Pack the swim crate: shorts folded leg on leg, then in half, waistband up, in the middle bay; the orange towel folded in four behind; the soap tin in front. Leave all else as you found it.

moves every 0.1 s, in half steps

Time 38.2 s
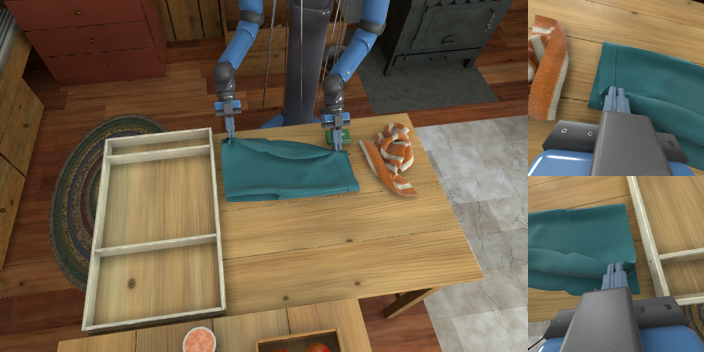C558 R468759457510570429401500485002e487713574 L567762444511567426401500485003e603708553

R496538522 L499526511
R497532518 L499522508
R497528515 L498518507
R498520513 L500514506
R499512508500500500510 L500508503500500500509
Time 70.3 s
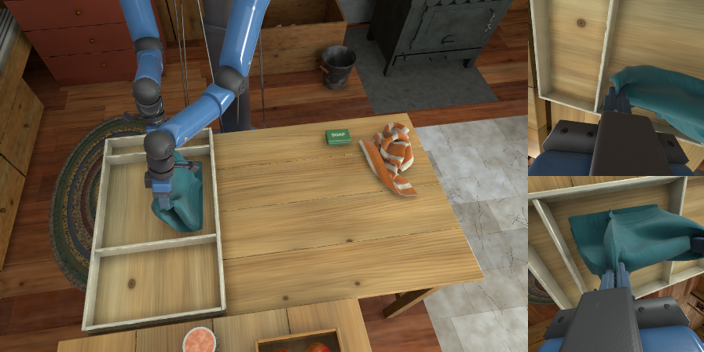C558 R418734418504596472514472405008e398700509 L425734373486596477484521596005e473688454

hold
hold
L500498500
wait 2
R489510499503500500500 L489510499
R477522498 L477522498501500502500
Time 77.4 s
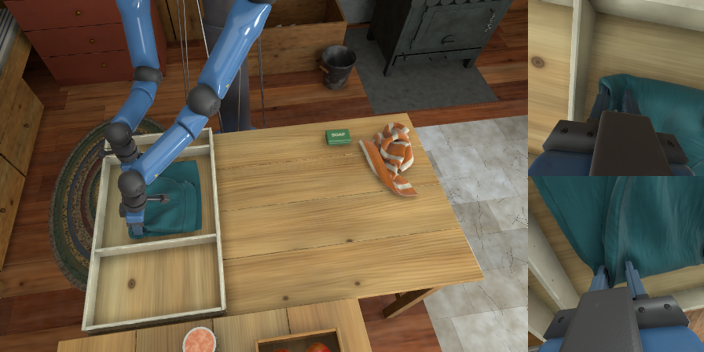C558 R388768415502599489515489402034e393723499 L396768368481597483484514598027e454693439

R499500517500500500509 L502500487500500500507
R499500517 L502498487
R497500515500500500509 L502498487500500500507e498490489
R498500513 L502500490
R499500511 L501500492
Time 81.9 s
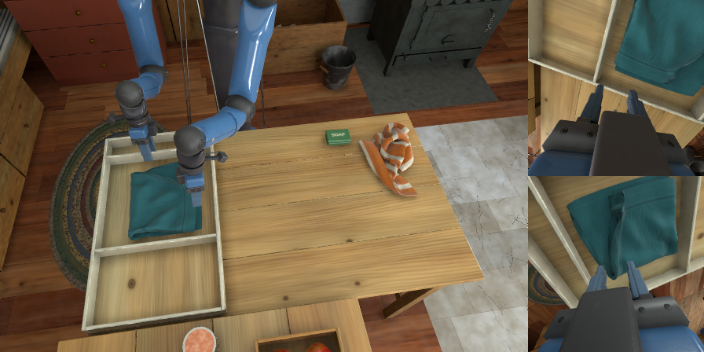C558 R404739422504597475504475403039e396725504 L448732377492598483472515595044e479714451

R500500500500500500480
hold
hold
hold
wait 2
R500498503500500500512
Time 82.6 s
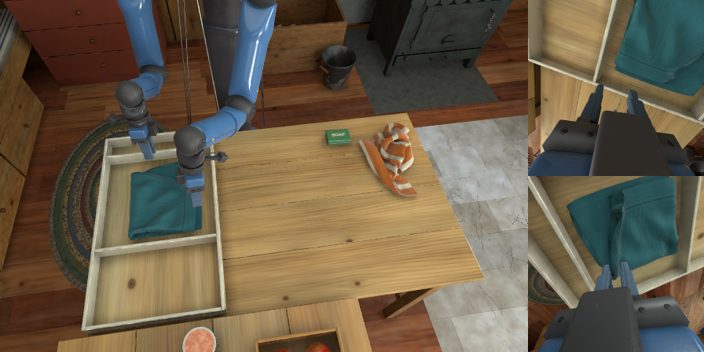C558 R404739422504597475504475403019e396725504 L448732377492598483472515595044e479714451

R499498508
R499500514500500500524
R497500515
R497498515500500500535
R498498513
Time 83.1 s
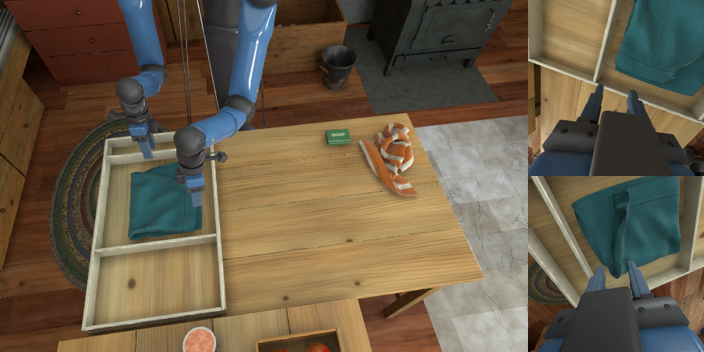C558 R403739425504597475504475403050e396726507 L448732377492598483472515595044e479714451

R498500513500500500518
R498500513
R499500514500500500512
R499500514
R498500513498500501512
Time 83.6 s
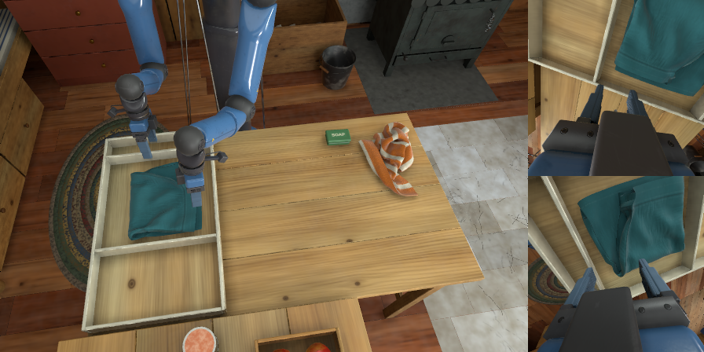C558 R403739429504597475504475403080e396726510 L448733377492598483472515595044e479714451

R498500513
R498500513
R498500513
R499500511
R500498506499500498500
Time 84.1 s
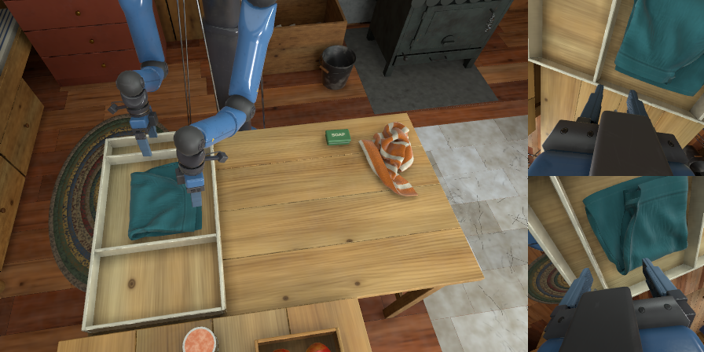C558 R402739432503597474504474404092e395727513 L448733377492598483472515595044e479714451

hold
R500500500
hold
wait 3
R508506488503498500491 L516504497499502498500
R514514477504498502482 L534508494
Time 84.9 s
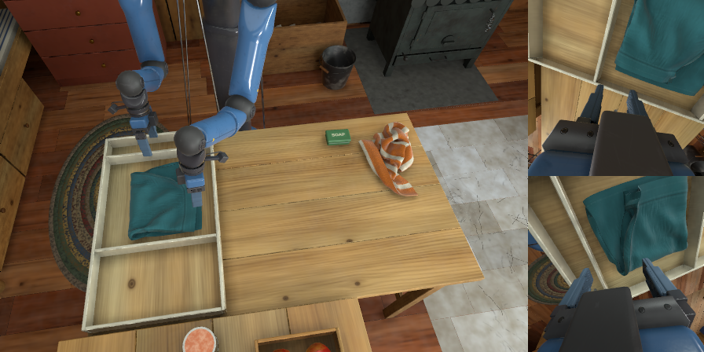C558 R403740431504597475504474403092e395727512 L449733377492598482473515595044e480715452

R518518472503496503500 L540510492499502498500
R519520470501496502472 L540508492497504500500
R521518472503498500500 L539506493497504500500
R521516472503496500490 L537508494497502497500
R521518472 L536508496497502497500
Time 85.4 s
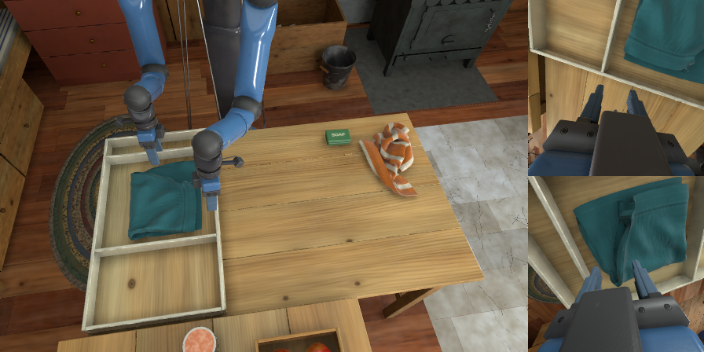C558 R408745423503597478508478403054e397726506 L460735375493598480476517595044e485716453

R521516472500498500490 L536506496499504498500
R521514472501496502500 L534506494499504498500
R522514470501496502494 L533506495
R523514472504498502500 L533506495497502497500
R525510468508498501494 L531504497497504497500
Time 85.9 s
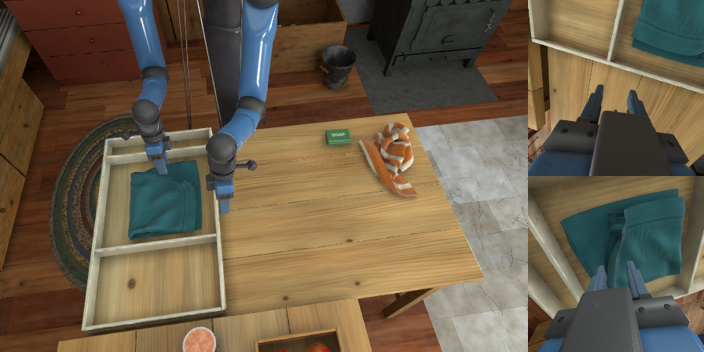C558 R414750415503598480511480403038e399724499 L469737374494598479479519596044e489718455

R528510465508498501500 L530504498
R531510465508498501494 L530504498499502498503
R532508464510498502500 L530502498499504498500
R534506463510500502494 L528502499500504497500
R532508467508500501500 L528502499502502496500
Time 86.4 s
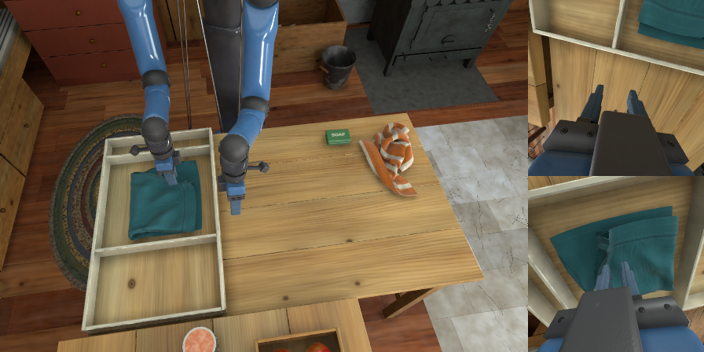C558 R423753404501599490513490401020e404718485 L478738373495598478483520596047e492718455

R531508468508498501494 L526502499502502496500
R528508471510498502500 L526502499500504497500
R523508475510498502494 L526502499500504497500
R517510483508498501500 L526502499502502496500
R514512488508498501500 L526500499502502496500
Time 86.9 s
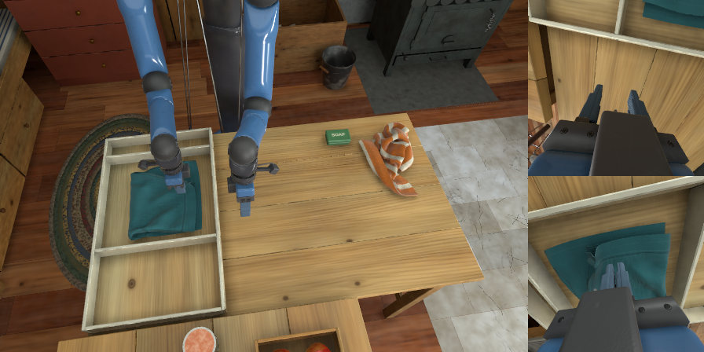C558 R430755397500600499514499401007e409710474 L485739373498598480486520597047e494718455

R508514493506500500500 L524500500500504497500
R505516496503500500500 L521500500500504497500
R503520497503500500500 L521502500503504497500
R503522497503500500500 L524502500503502497500
R502524499503500500500 L521500500500502497500
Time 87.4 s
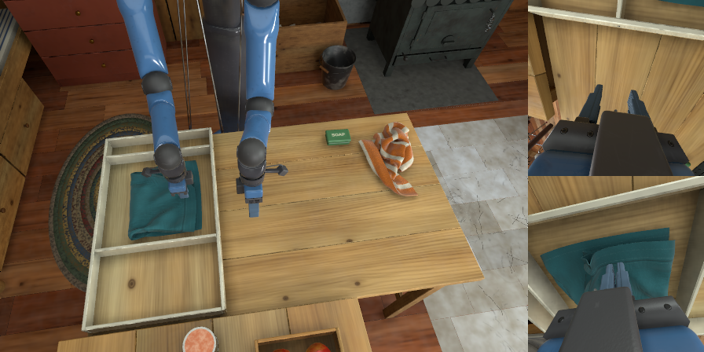C558 R431761396499600504514504401007e410707470 L492740372499598481490518598047e496718454

R502526499503500500500 L521500500500504497503
R502528499503500500500 L521500500502504496500
R502530499503500500500 L520500501502502496500
R502532499504500502500 L518500503500502497500
R500530500 L515500503500504497500
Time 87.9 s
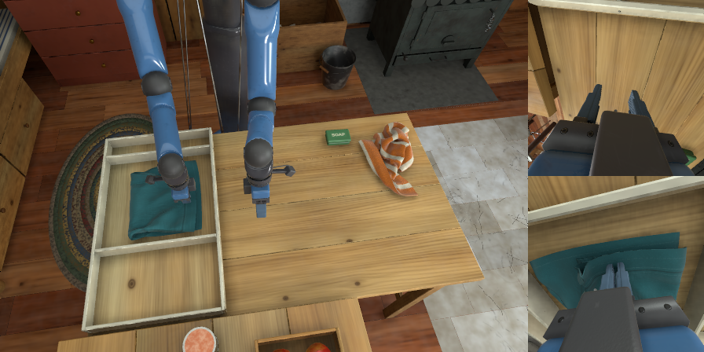C558 R432769395499600507514508401007e411705468 L497740373502598482493518598050e497718454

R500516500 L510498502
R501504502500500500500
hold
hold
hold
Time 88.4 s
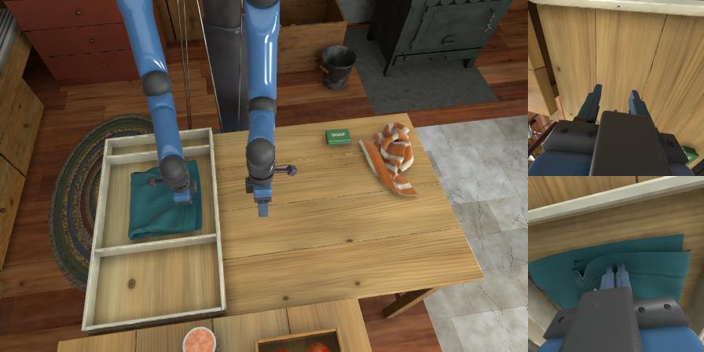C558 R432771395498600508514508401007e411705467 L499740373502598482495518598050e498718454

hold
hold
R498504501
R498504501500500500513
hold
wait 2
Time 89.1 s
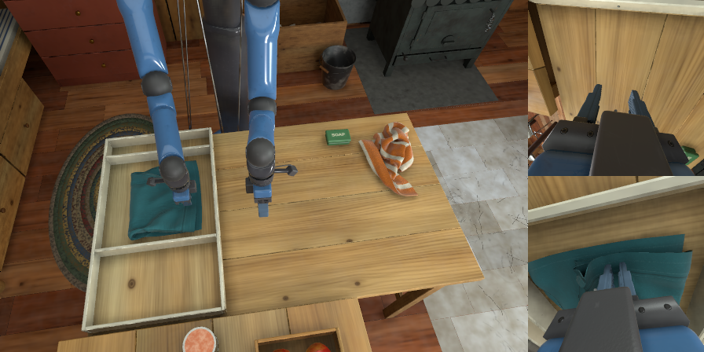C558 R432771395498600508514508401019e411705467 L499740373502598482495518598050e498718454

hold
hold
R500504503500500500512
R499502508
R498502513500500500513
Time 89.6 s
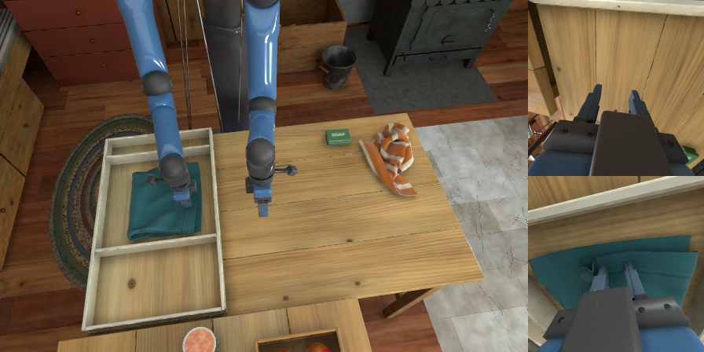C558 R432771396498600507514507401038e411706468 L499740373502598482495518598050e498718454

R497504515
R497502515502500499513
R497504515
R496504514500500500512
R496504517501500502500
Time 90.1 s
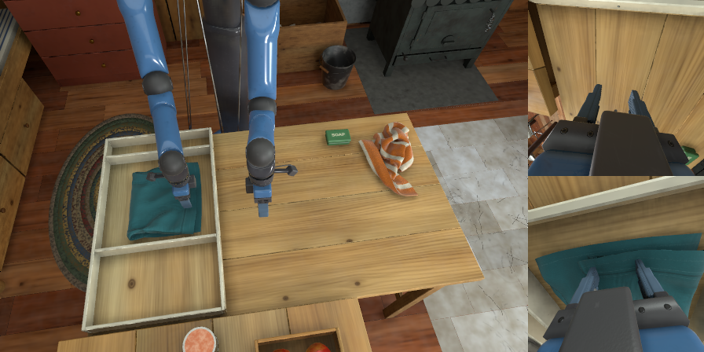C558 R431771400499600507514507401068e410709472 L499740373502598482495518598050e498718454

R497502515501500502512
R497504515
R497504515502500499513
R497504518503500500500
R497502515
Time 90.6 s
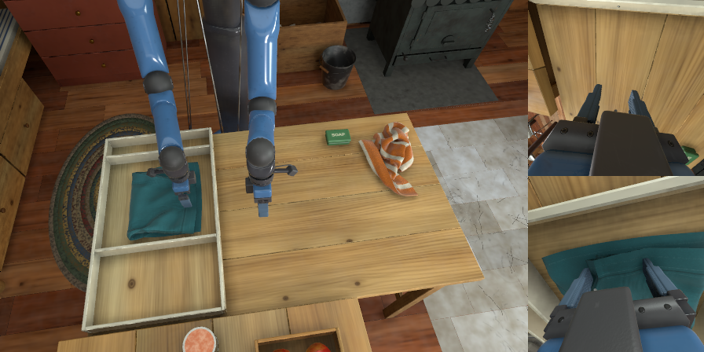C558 R431770403499600507515507401092e409712476 L499740373502598482495518598050e498718454

R496504517
R496502514
R498502510 L500500500
hold
hold
hold
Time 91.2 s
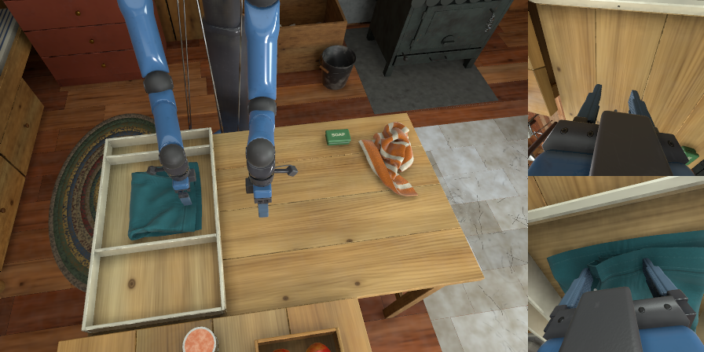C558 R431770405499600507515507401092e409713478 L499740373502598482495518598050e498718454

R498498504
R498492504
R498484504497504500500
R500474503492510499500
R500466503490512498500
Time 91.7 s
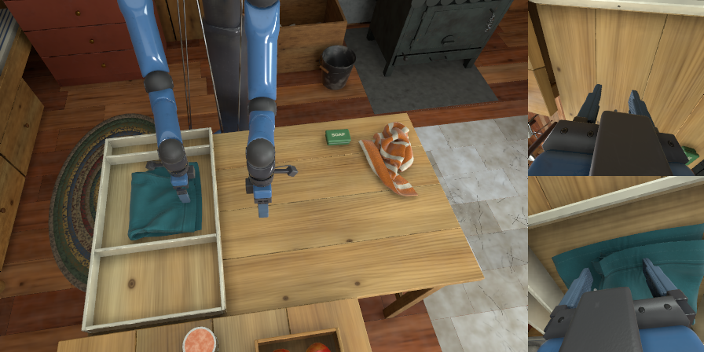C558 R430766406499600503510503401092e408714480 L499740373502598482495518598050e498718454

R501458502489512496500
R500458503490512498500
R501460502490510498500
R501466502489510499500
R501474504490512498496
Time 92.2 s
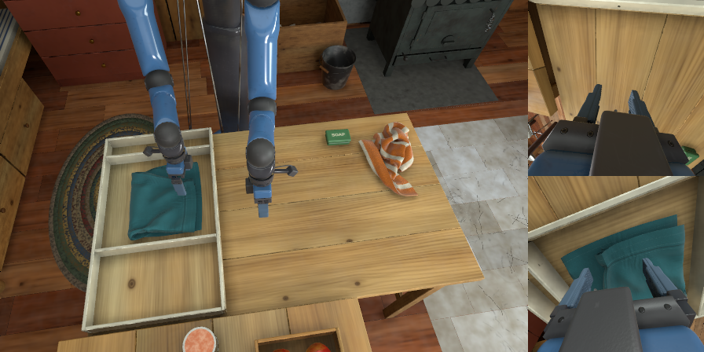C558 R431755406501600492499492400092e407717484 L499740373502598482495518598050e498718454

R503480503495520494500
R503486503499530490491
R505490506502532490500
R508490506502532490491
R511490506501534489500
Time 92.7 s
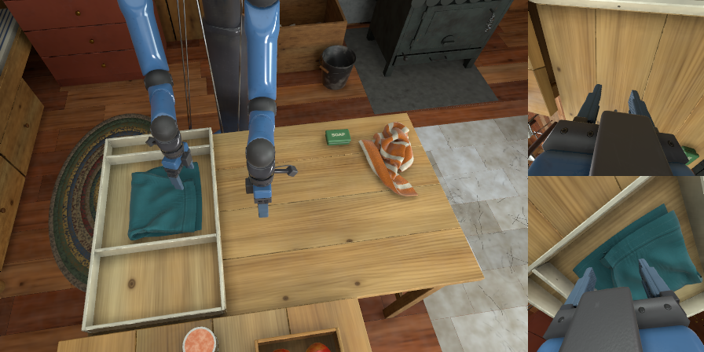C558 R432752408508599491470493405079e406718486 L499740373502598482495518598050e498718454

R511490506501534489496
R512490508501532489500
R515492508501532489496
R516492510501532489500
R519492513501532489495
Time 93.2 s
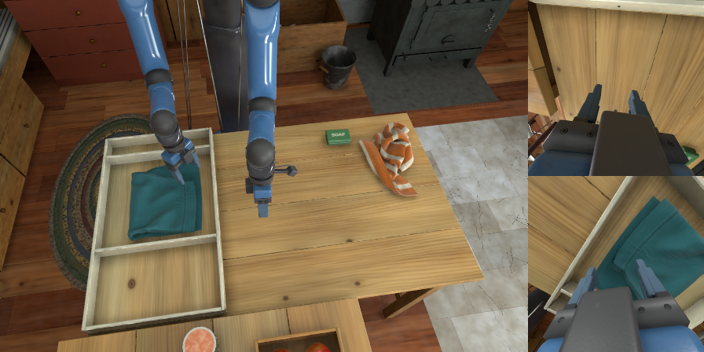C558 R436749410514598488444498417071e406719489 L499740373502598482495518598050e498718454

R522494513501532489500
R523494512502532490496
R525494513502532490500
R525494513501532489496
R526494515501532489500
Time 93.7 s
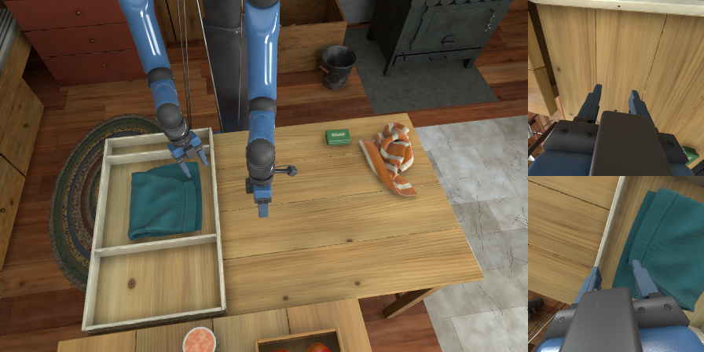C558 R443748413520596483419507442058e406721493 L499740373502598482495518598050e498718454

R527496516502532487496
R527496516501532489500
R530496516501534489495
R531498518501532489500
R533498519501532489496
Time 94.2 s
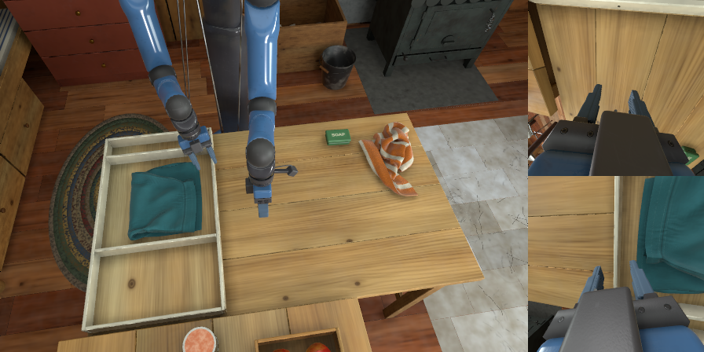C558 R450747418524594477407516467049e406723498 L499740373502598482495518598050e498718454

R534498518501532489500
R533500517501530489500
R519498510502518493500
R505498503500506497500
hold
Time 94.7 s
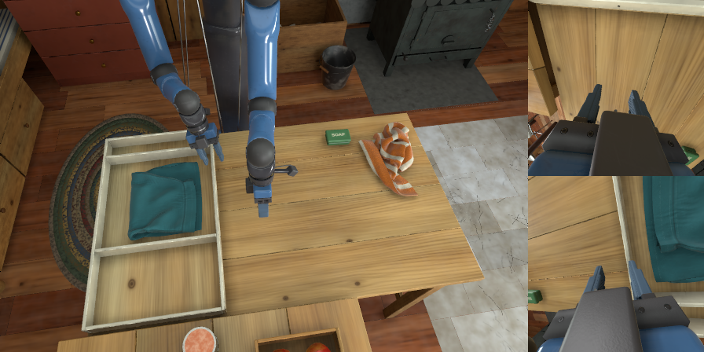C558 R457747421526593473404523487045e407724502 L499740373502598482495518598050e498718454

hold
R500498500 L500498500
R500488500e500488500 L500488500e500488500
R500474500e500472500 L500472500e500472500
R500460500e500462500 L500460500e499460498
R500456503e502458499 L500454503e500458497
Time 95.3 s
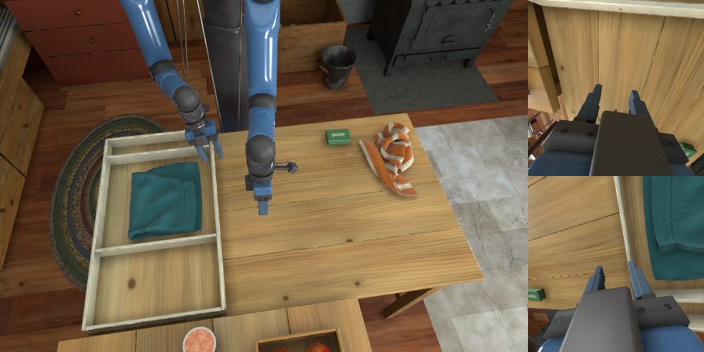C558 R457741421526593473404523487045e407718502 L499734373502598482495518598050e498713454

R500458503e500460500 L500458503e500460500
R500470500e498464501 L500470500e500466503
hold
R500498500
L500500500
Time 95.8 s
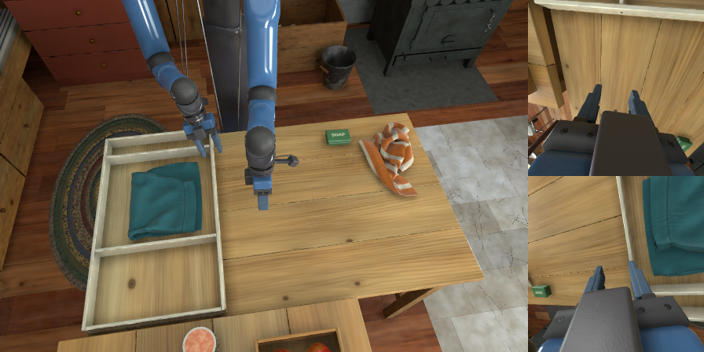C558 R457735421526593473404523487045e407712502 L499728373502598482495518598050e498706455

hold
hold
hold
B499502500
B497505501
B494509501
